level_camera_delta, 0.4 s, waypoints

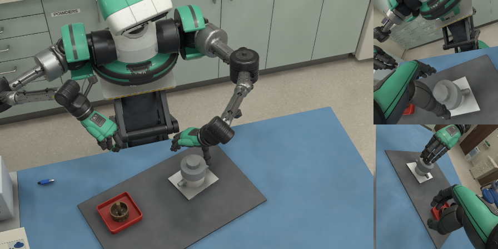R -258 1266 1065, 0 100 -1, 90 -1 -43, 28, tips 15 25 125, 24 68 126, 6 68 125, -10 40 66, -21 39 60. L 7 1293 1050, -1 100 -1, 76 0 -65, 96, tips 15 9 124, 21 -100 126, 4 -103 125, -12 -103 122, -28 -101 104. Base. Camera 2294, -1 74 67, 100 1 0

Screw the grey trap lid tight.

R500500501500500500499t500500500m500500500r500500499l501500500 L538451563501463500501t500500500i500498499m500500500r500500500l500499500 B500500500
